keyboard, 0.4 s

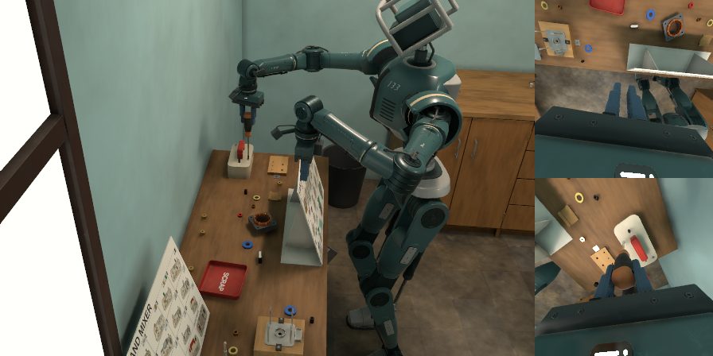R -54 1038 1902, 0 100 1, -92 0 40, 30. L 122 904 1341, 0 100 0, 22 0 98, 13. Base. Camera 1275, 1 56 83, 100 -2 0

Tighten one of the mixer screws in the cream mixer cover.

R> a3 r1 q50 l1 x30
